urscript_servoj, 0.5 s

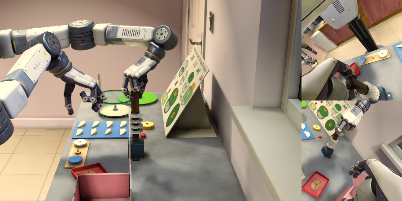R joints 89 53 -69 132 73 -83 53, 449 -127 266, 0 0 -100, 90 43 0, 58, tips 15 10 124, 24 83 126, 7 83 125, -10 40 66, -21 39 59. L joints 96 9 -96 36 129 -114 -123, 598 98 228, -1 -2 -100, 92 39 -1, 17, tips 15 -32 124, 24 -64 125, 6 -64 125, -10 -43 56, -22 -42 51. Torso joints 691. Base. Camera 622 -1368 736, 2 94 -34, 100 -2 0
servoj([1.5523, 0.9201, -1.2128, 2.3006, 1.2720, -1.4477, 0.9268]) # right
rq_move(101) # right
set_thumb([0.015, 0.010, 0.124]) # right
set_index([0.024, 0.083, 0.126]) # right
set_middle([0.007, 0.083, 0.125]) # right
set_ring([-0.010, 0.040, 0.066]) # right
set_little([-0.021, 0.039, 0.059]) # right
servoj([1.6824, 0.1514, -1.6792, 0.6232, 2.2592, -1.9984, -2.1477]) # left
rq_move(210) # left
set_thumb([0.015, -0.032, 0.124]) # left
set_index([0.024, -0.064, 0.125]) # left
set_middle([0.006, -0.064, 0.125]) # left
set_ring([-0.010, -0.043, 0.056]) # left
set_little([-0.022, -0.042, 0.051]) # left
set_torso([0.691])
set_base([0.000, 0.000, 0.0000])

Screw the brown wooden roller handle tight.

servoj([1.5518, 0.9189, -1.2135, 2.3033, 1.2694, -1.4480, 0.9304]) # right
set_index([0.024, 0.084, 0.126]) # right
set_middle([0.006, 0.084, 0.125]) # right
set_little([-0.022, 0.039, 0.059]) # right
servoj([1.6951, 0.3432, -1.6718, 0.8940, 2.3410, -1.6887, -1.6910]) # left
rq_move(148) # left
set_thumb([0.015, -0.019, 0.124]) # left
set_index([0.024, -0.075, 0.125]) # left
set_middle([0.006, -0.076, 0.125]) # left
set_ring([-0.010, -0.040, 0.059]) # left
set_little([-0.021, -0.040, 0.056]) # left
set_torso([0.692])
set_base([0.000, 0.000, -0.0001])
